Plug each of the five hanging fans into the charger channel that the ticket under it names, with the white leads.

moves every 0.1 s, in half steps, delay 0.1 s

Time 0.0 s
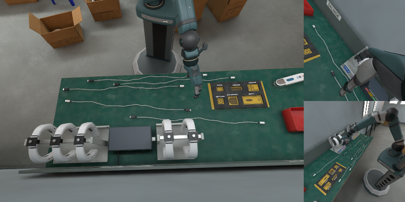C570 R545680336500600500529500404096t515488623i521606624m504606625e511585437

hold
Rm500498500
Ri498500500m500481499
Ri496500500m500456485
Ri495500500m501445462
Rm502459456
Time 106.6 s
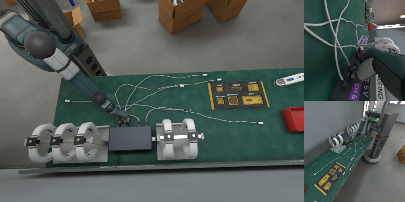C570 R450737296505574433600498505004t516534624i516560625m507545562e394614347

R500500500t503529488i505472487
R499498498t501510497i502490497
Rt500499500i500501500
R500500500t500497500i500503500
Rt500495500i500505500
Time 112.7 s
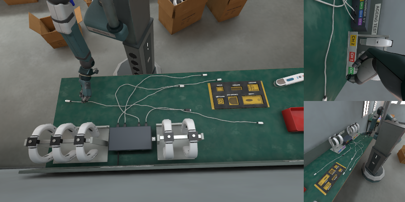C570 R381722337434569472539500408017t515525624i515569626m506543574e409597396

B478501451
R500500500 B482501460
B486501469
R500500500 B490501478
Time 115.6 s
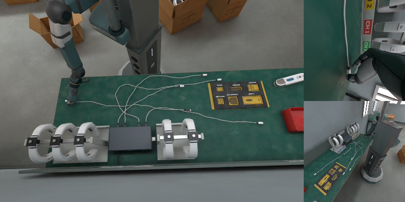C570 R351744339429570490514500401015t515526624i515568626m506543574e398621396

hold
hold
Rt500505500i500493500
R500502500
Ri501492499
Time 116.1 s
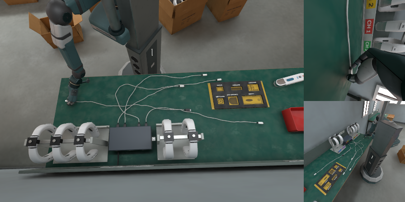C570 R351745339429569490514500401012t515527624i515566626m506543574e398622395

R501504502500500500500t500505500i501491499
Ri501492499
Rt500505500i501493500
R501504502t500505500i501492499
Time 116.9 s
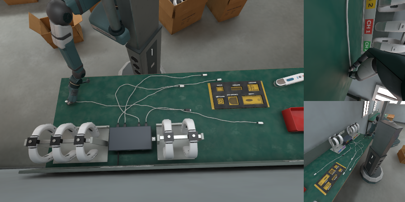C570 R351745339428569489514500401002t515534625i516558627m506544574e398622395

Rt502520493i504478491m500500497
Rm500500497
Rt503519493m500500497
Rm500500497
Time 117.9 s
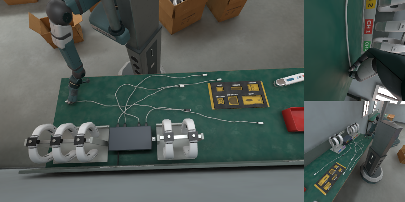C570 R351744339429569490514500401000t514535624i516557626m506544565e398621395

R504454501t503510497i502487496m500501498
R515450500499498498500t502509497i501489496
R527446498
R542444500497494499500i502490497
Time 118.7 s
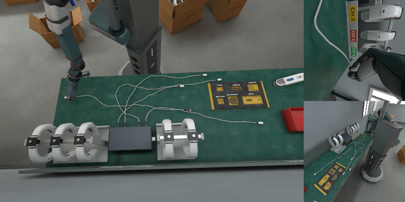C570 R364721339431570485520498402002t515534624i516557626m506545563e408597399

R513490500t502513496i502487495
Rt502511497i501490497
Rt502510497
Ri501490497
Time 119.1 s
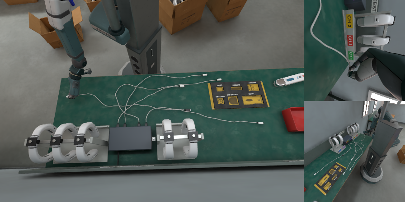C570 R367719338431571483521498402002t515534624i516557626m506545563e409596399

B502500502
B507500507
B513500512
B518500516
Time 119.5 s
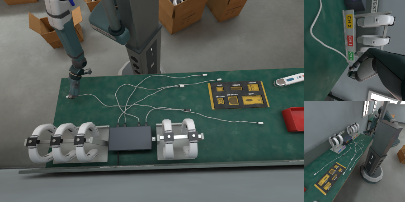C570 R368719338431570483523498403002t515534624i516557626m506545563e407596399

B522500521
B527501526
R502500499 B532501530
B537501533
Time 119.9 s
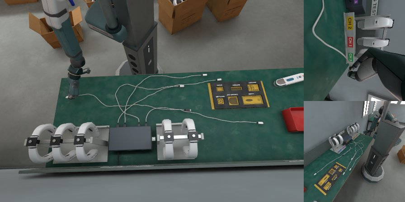C570 R367719337433570478530498404002t515534624i516557626m506545563e402596401

B542501537
B546502543
B550502548
B554502551
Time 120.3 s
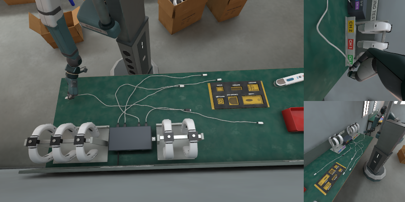C570 R366719337436571470541498409002t515534624i516557626m506545563e393596404

B557503553
B561503558
R502500499500500500500 B563504559
B566504561
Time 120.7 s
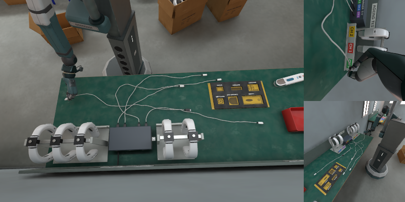C570 R365719335441571460555498416002t515534624i516557626m506545563e380596407

B569504564
B571504565
B573505568
B574505570
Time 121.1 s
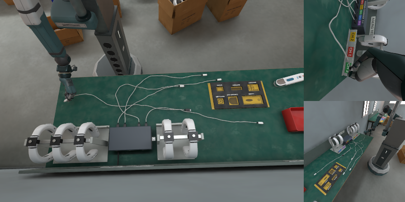C570 R364719334449571451568498427002t515534624i516557626m506545563e369596407

B575505570
B576505571
B576505571
R502500499 B577506571
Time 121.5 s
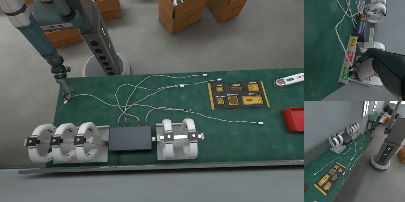C570 R363719331462571440583498445002t515534624i516557626m506545563e349596403

B577506571
B576506570
B574505567
B573505566
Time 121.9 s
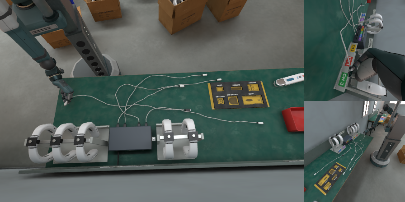C570 R363719329476571433593498464002t515534624i516557626m506545563e334596396

B572505566
B570505565
B567505562
B565504559
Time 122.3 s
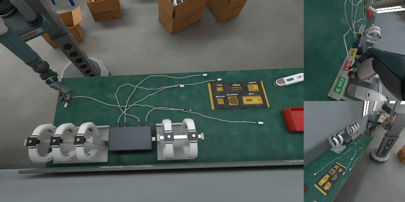C570 R364719327488571430598498481002t516534624i516557626m506545563e325596389

B562504555
Rt501511496i502489496 B559504552
R500500500t501510497i502490497 B555503549
B551503543
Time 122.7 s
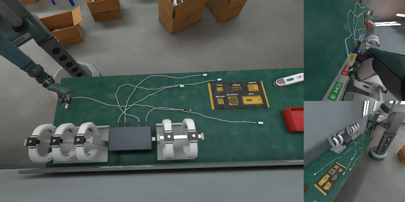C570 R365719325502571429600498501002t516534624i516557626m506545563e313596377

B546502540
B543502537
B538502532
R500498500 B534501528
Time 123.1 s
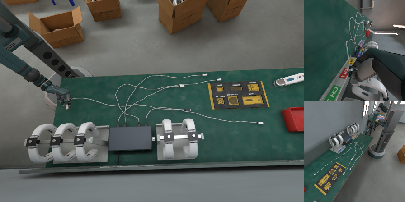C570 R365719324511571430599498514002t516534624i516558626m506545563e308596369

B529501522
B525501518
B519501514
R500500500 B514500509
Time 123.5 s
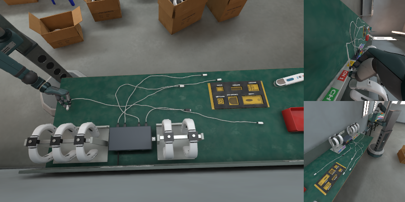C570 R365719323516571431598498521002t516534624i516558626m506545563e305596364

B509500507
B505500504
hold
hold
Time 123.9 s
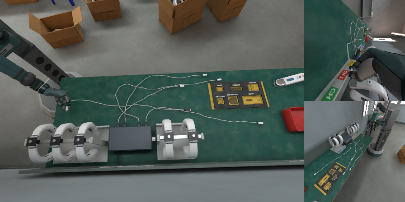C570 R365719321517571431597498522002t516534624i516558626m506545563e304596362

hold
R482470495497502499500t501511497i501488496 B500500500
R465440490495502497500t501513496i502486495
R458426486492504496500
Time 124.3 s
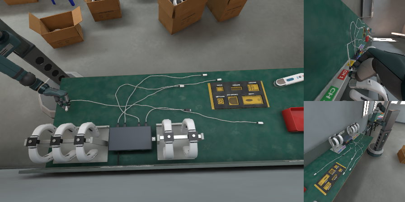C570 R362715320517570430598498521002t516535624i516558626m506545563e301590363

R461432481495504497500
R473454467496506499500t501514495i502485494
R485476452497508499500t501513496i502486495
R494492447500510500500
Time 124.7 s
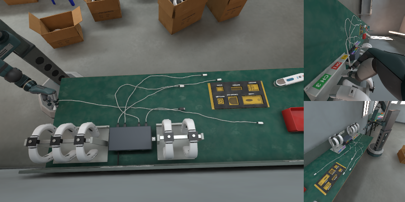C570 R356703315515567427598497518001t516535624i516557626m506545563e294583362

R499498450500508500500
R500500460498506501500
R501500468500504500500
R499500475500504500500
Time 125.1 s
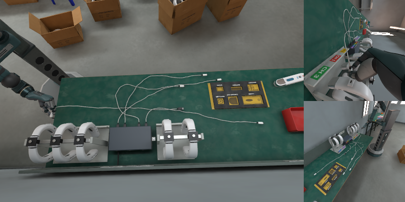C570 R355702307512566426599497513002t516535624i516557626m506545563e293584359

R500500481
hold
hold
hold
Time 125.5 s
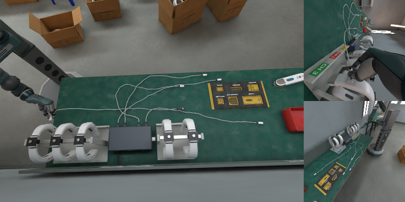C570 R356702303510566426599497511002t516535624i516557626m506545563e293585358

hold
R499498496499500498500
R500498492
R499500490497500499500
R499500490
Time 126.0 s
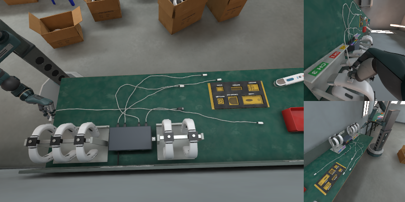C570 R356702301510566425599496511002t516535624i516557626m506545563e293585357

R500500492498500501500
R500500494
R499500496
R501500496
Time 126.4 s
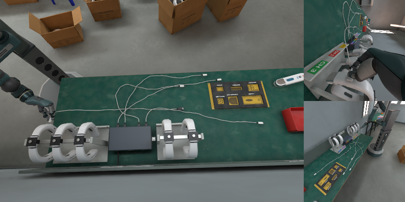C570 R356702300510565425599497511002t516535624i516557626m506545563e293586357

R500500494
R500500494t502516495i502484494
Rt502518493i503481492
Rt502521492i504478491
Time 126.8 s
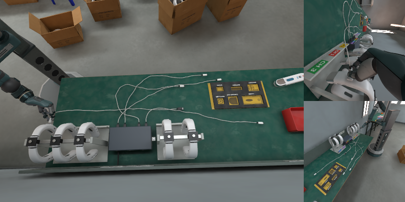C570 R356702299510565424599497510001t516535624i516557626m506545563e293586356

Rt502523491i504476489
Rt502525489i505473487
Rt502526489i506472487
hold
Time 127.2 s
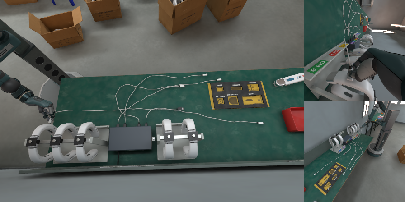C570 R356702299510565424599497510000t517535624i516557626m506545563e293586356

hold
hold
R500500494500500500500
R500498492497500499500
R500498494493498498500
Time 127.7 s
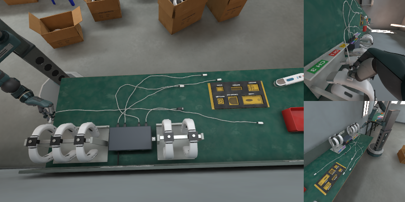C570 R356702299510565424599497510000t517536624i516557626m506545563e293586356

R498498494487496500500
R499498496485494498500
R499498496483494499500
R497500497480494498500
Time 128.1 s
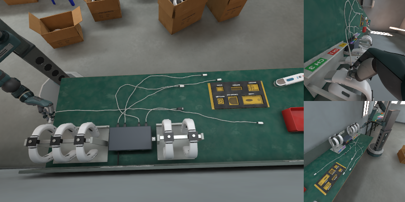C570 R355701299513558420599497514000t517536624i516557626m506545563e294587356

R497502497479494498500
R499504496479494498500t500526489i506472486
R499502496476494497500
R497504497474494498500
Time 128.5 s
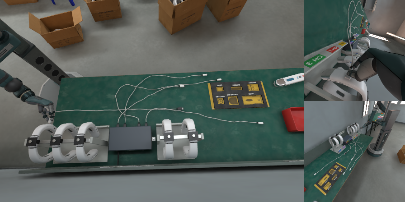C570 R355701299518546413598499519000t518536624i516557626m506545563e296591354

R497504497474494498500
hold
R501500496493498498500t499525489
R501500496497500499500
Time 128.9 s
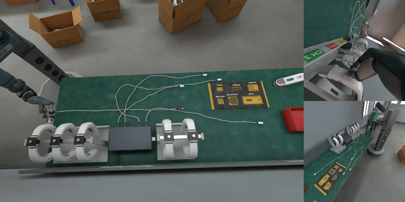C570 R355702299521534408597500523000t518536624i516557626m506545563e297595353

hold
hold
hold
hold
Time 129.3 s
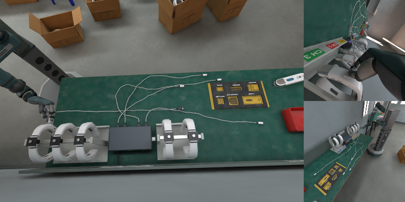C570 R355702299521533408597500523000t517536624i516557626m506545563e298595353

hold
hold
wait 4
Rt499525489i506471486
hold
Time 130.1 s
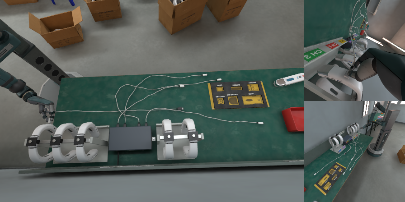C570 R355702299521533408597500523000t516536624i516557626m506545563e298595353

hold
hold
hold
hold
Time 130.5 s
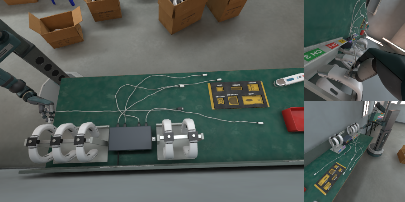C570 R355702298521533408597500523000t512536623i516557626m506545563e298595353

hold
Rt506525489
hold
hold
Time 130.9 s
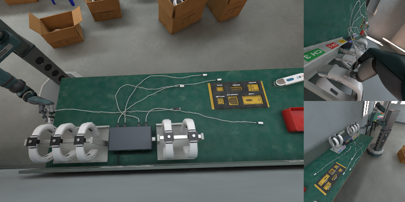C570 R355702299521533408597500523000t511536623i516556626m506545563e298595353

hold
Rt507525490i505473487
hold
hold
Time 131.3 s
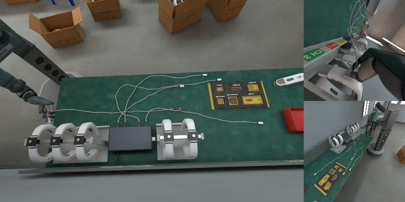C570 R355702299521533408597500523000t511536623i516556626m506545563e298595353

Rt508526489
Rt508530486i505469483
Rt509531485i506468482
R503500497t508532485
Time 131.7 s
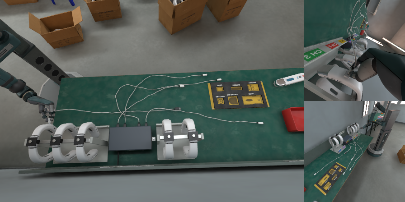C570 R355702299521533408597500523000t512536623i517556626m506545563e298595353

Ri506468483
R501498496t508532485
R500498494
R500500492
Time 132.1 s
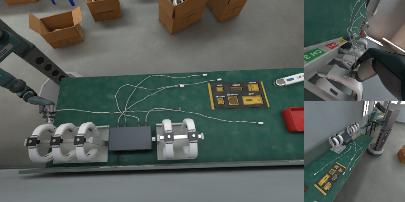C570 R355702298521533408597500523000t513535624i516556626m506545563e298595353

R501502489
R500502487500502500500
R502500487
R503502484
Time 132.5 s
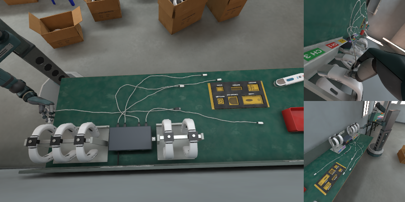C570 R355702298521533408597500522000t514535624i516556626m506545563e297595353

hold
Rt505531485i507467482
hold
hold
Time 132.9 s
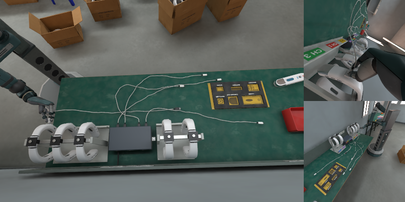C570 R355702298521533408598500522000t514536624i516556626m506545563e297596353

R503500491t506534483i508464479
R503500495t506535482i508463478
R501500497500500500500
R502500499
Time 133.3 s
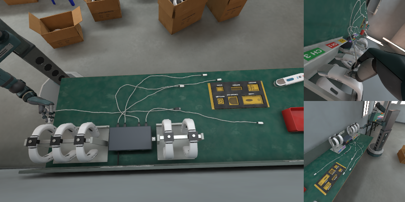C570 R355702298521533408597500522000t513536623i516556626m506545563e297595353

R504500499500500500500
R508502500
R508502498
hold
